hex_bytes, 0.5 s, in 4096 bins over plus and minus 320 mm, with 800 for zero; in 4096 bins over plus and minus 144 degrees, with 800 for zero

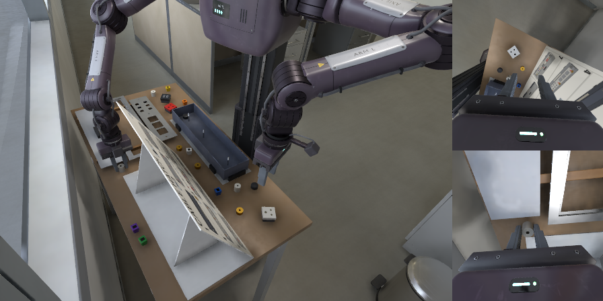R -354 807 742, 7 99 -9, 83 0 56, 25. L 144 561 506, 0 100 0, -60 0 -80, 44. Base. Camera 830, 4 69 73, 100 -6 0

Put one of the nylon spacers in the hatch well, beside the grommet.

7FA7FE7B0800800800FFF800800800800800800996800800800
